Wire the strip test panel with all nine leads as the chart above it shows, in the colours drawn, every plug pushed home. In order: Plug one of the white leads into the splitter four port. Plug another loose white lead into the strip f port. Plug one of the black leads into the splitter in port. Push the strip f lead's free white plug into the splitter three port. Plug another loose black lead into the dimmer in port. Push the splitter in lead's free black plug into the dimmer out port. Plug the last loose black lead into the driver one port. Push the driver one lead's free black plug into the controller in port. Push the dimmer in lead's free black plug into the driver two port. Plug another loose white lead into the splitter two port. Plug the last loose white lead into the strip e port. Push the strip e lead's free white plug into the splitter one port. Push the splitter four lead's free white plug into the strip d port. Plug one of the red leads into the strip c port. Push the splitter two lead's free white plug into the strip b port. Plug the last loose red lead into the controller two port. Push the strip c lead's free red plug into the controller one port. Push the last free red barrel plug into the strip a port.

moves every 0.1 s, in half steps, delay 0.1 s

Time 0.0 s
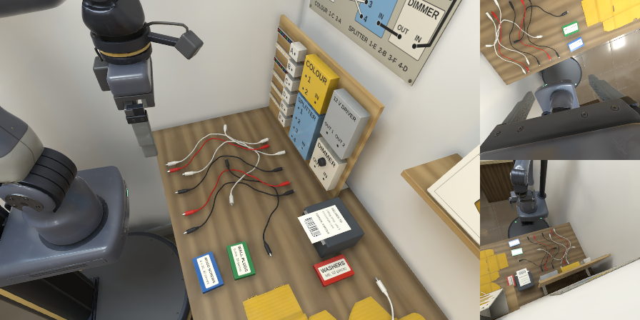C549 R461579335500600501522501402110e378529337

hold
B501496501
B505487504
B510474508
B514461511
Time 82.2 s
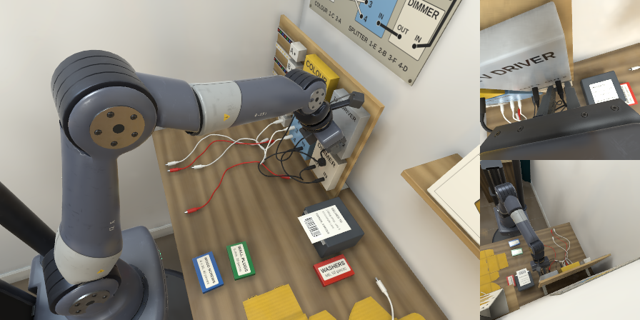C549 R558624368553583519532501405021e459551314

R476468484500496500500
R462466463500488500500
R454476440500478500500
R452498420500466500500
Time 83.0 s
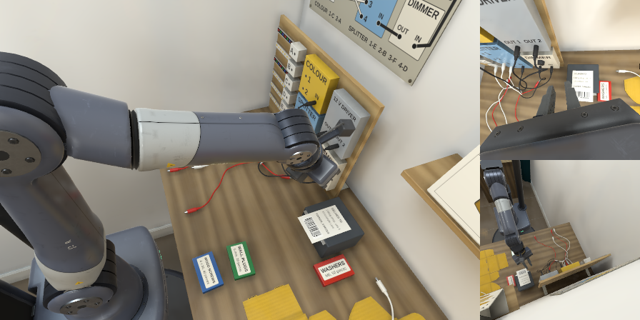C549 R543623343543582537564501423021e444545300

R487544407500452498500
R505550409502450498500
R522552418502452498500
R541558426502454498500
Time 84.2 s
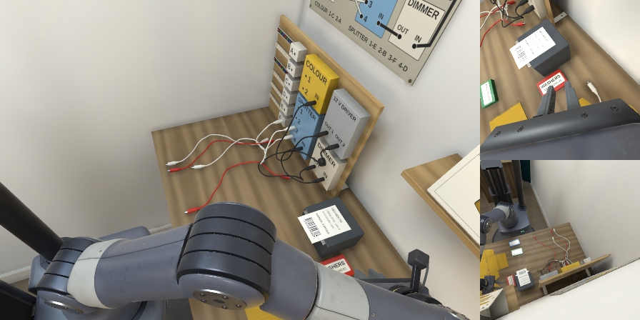C549 R571658301497577564600501504021e495576280

R580550476502488498500
R565538484
R543526492
R522510498
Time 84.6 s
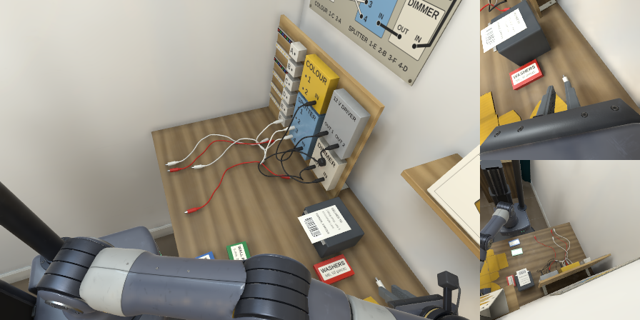C549 R587668296491576564599501512021e510603276

R506502501
hold
hold
hold
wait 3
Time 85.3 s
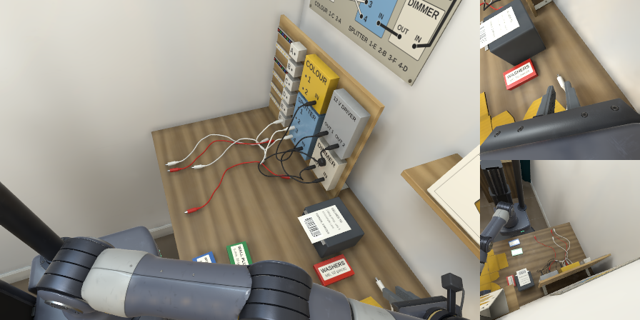C549 R589669296492577564599500512021e512608276

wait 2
R499508508500498500500
R500520516
R500528520
R500526518
R497522514
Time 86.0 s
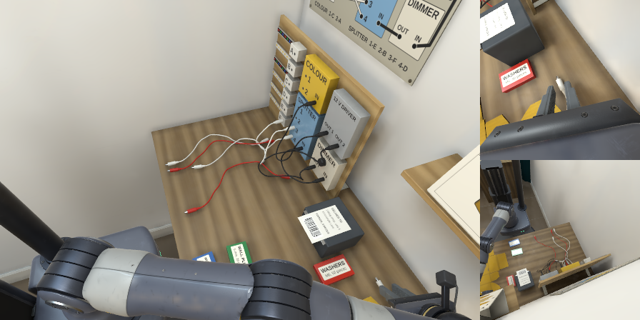C549 R589673299492577564599500513021e513610277

R497516510
R498510504
R498504502
hold
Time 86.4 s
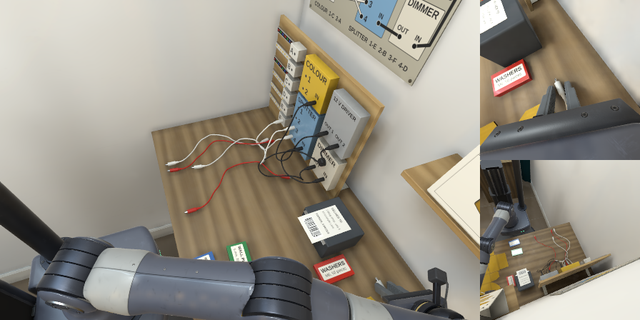C549 R589677301492577564599500513021e513611278

hold
hold
R498498500502500500479
hold
hold
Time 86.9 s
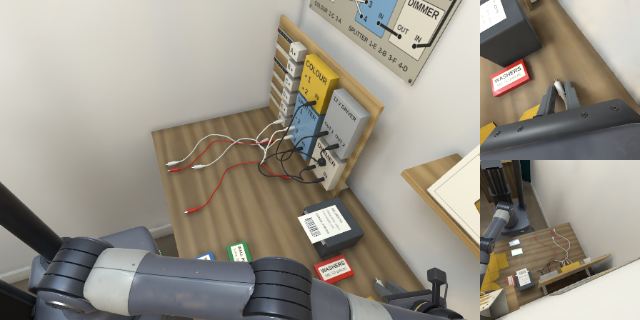C549 R589677301492576564599500513019e513611278

hold
hold
hold
R492490497
R479474494
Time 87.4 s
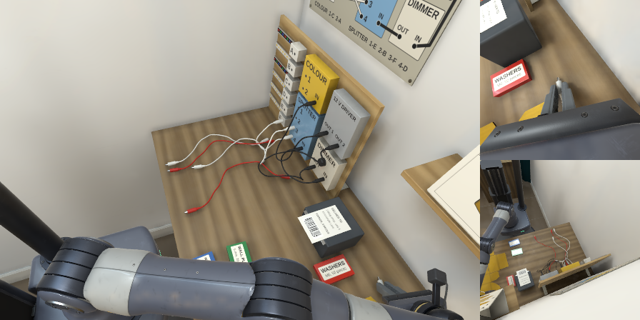C549 R589677301492576565599500513010e513611278

R465456493
R447444497498498498500
R430440503496498498500
R415442512494500501500
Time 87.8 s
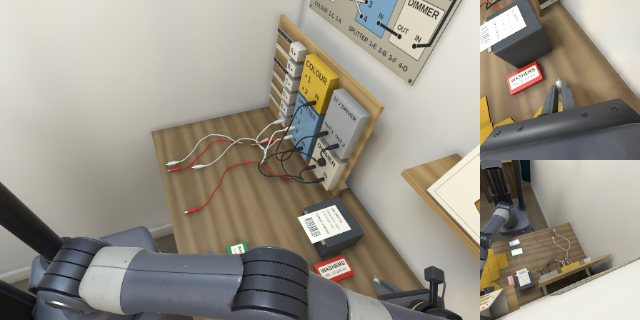C549 R582669300492576564599500513010e508597278

R409448519
R404450523496498500500
R404450525494498501500
R406450529494500501500
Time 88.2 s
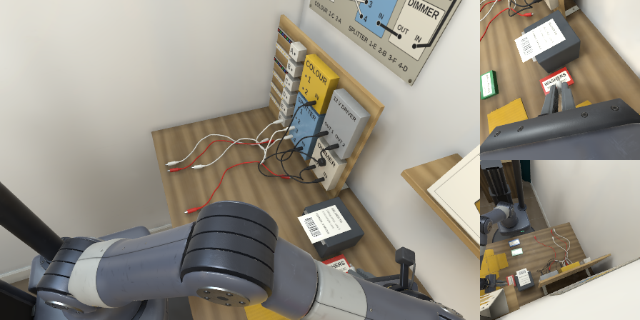C549 R563658304493578562599499513010e494574281

R409452537494502501500
R412454547496504500500
R417456556496506500500
R424460565494506501500
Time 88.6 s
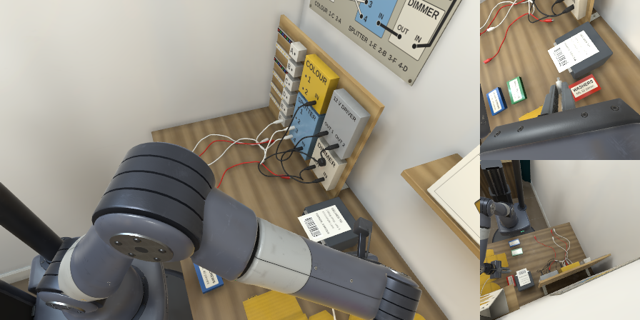C549 R544648311494581559599500511010e476558287

R430464571494508501500
R433464579496510500500
R439468582496510500500
R446470584496512500500
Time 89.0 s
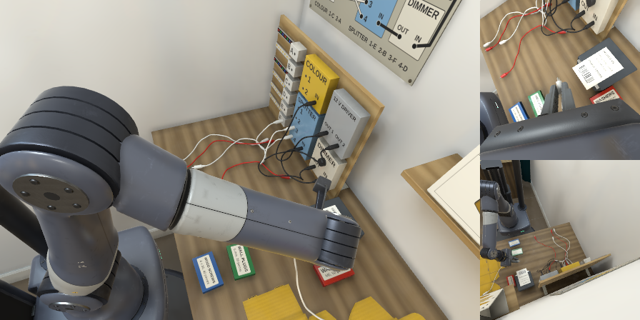C549 R528640327498583555600500504010e457548294

R448472587496512500500
R450474591498512500500
R453476593498514500500
R453476593496514500500
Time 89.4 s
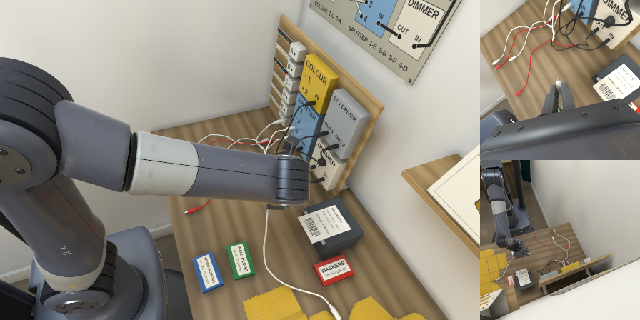C549 R515634348503585552600500494010e440544298

R453476593496516500500
R448478589498518500500
R444476586498520500500
R441476582498522500500
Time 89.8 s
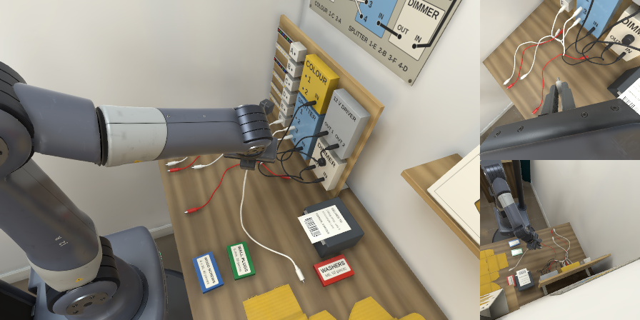C549 R505630366509587549599500483010e434543299

R436478582500526500500
R431478577500528502500
R428478571500530502500
R424478567500532502500
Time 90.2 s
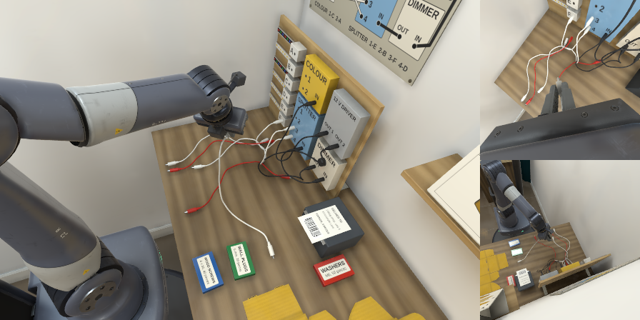C549 R489625385519588544593499462010e429543298

R418480562500534502500
R413482554500538502500
R410484551502544502500
R412484549502548502500
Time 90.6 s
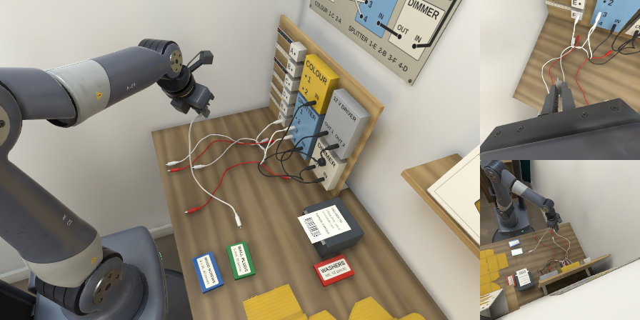C549 R473621397528588538582499442010e429543300

R440494546504554500500
R488510547506560495500
R540522538505550493500
R580528520505532493500
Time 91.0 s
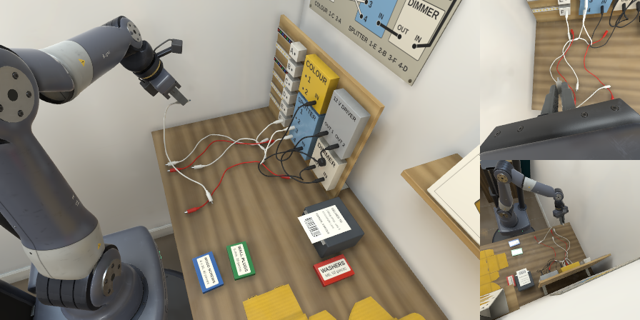C549 R463621409544587524549500413010e429546316

R603530504505518493500
R610530496503510492500
R606528494503504492500
R606528494503502494500
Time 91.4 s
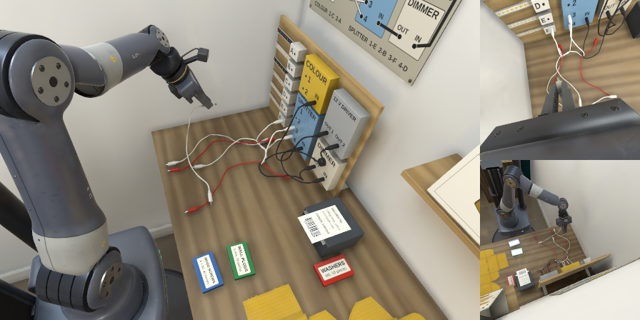C549 R481627410551584520537500407010e433548322

R608528494503502494500
R608528494503502494500
R606528494503502494500
R606528496503502494500
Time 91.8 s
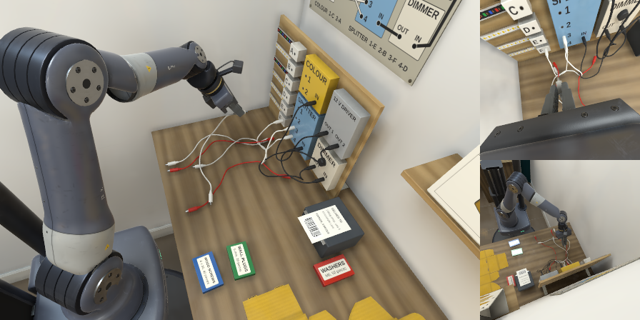C549 R504633410555581521535500406010e441551328

R605526502501502494500
R603524506501502494500
R587520510502502496500
R563514510
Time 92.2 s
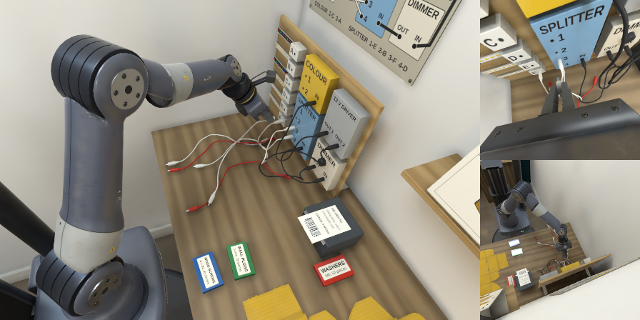C549 R527639411558579521534500406010e452557335

R535506509
R514500503
R502498498
hold
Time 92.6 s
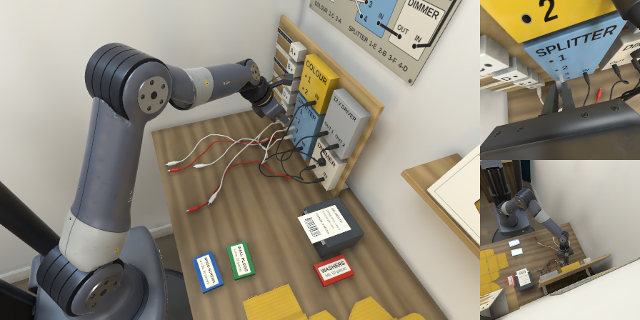C549 R536642413559578521533500406010e458561338

hold
hold
hold
hold
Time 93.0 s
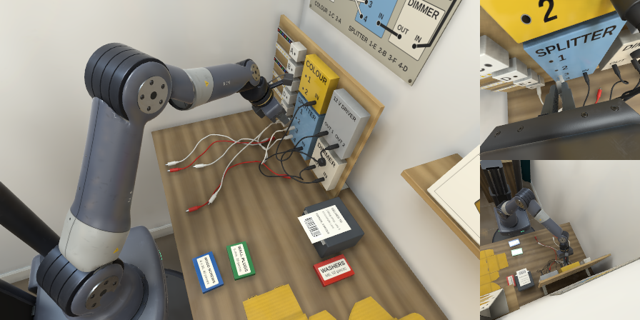C549 R536642413559578521533500406010e457561338

R500498496
hold
hold
hold
R506498499
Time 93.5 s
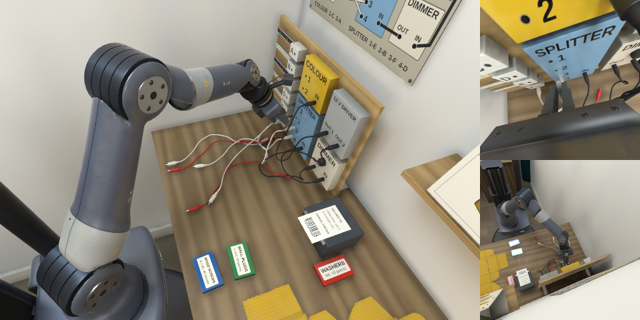C549 R536642413559578521533500406010e457561338

R514498501502502500500
R516498500
R514498503
R514498503
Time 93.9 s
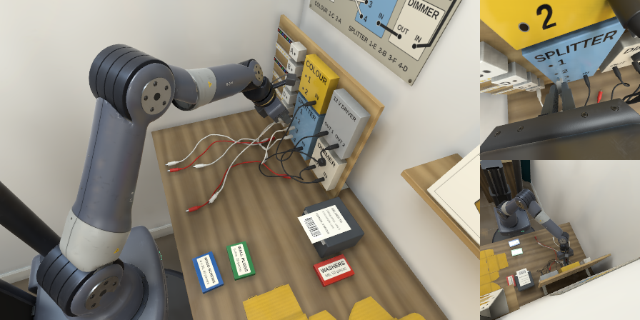C549 R539641413559578521532501405010e459562339

R514498503
R516498500
R518498502
R522500504
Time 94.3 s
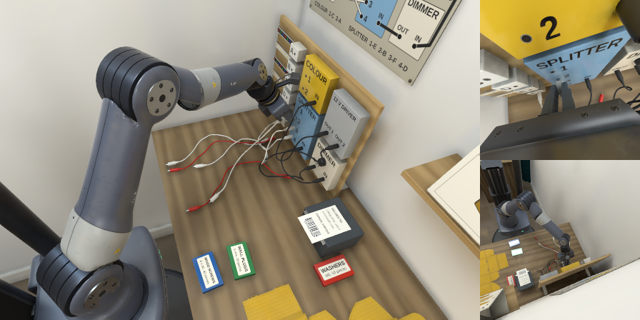C549 R541642414558578521533501405010e460563340

R527502506
R524504504
R518504502
R508502499
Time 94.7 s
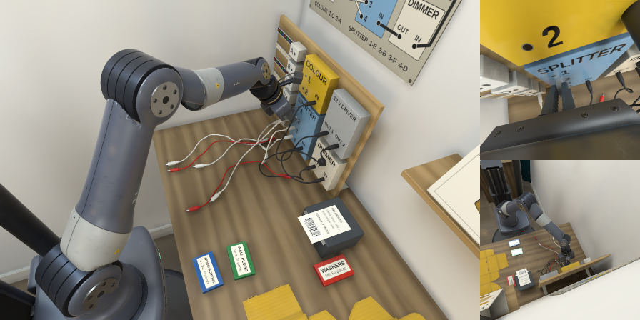C549 R542642415558579520533501405010e462564341

R498498496
R497496494
R497496494
hold
